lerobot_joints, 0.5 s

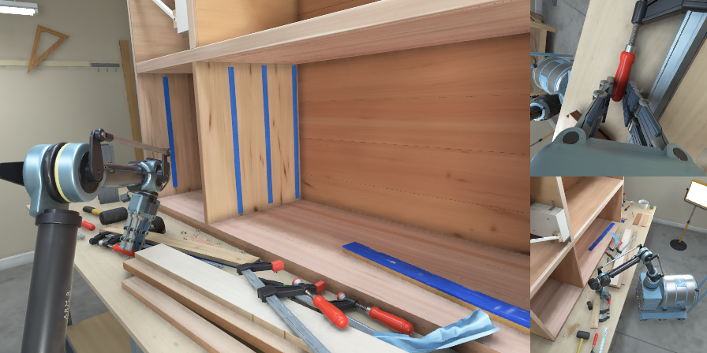R joints -29 27 102 16 115 124, 796 371 -6, -50 2 -87, 86 -2 -50, 24. Camera 31 -602 436, 84 51 -20, 51 -86 -4
{"j1.pos": -28.8, "j2.pos": 26.6, "j3.pos": 101.8, "j4.pos": 16.5, "j5.pos": 114.6, "j6.pos": 124.2, "grip.pos": 20}

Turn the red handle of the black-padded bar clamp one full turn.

{"j1.pos": -28.8, "j2.pos": 26.6, "j3.pos": 101.9, "j4.pos": 16.5, "j5.pos": 114.7, "j6.pos": 124.2, "grip.pos": 29}
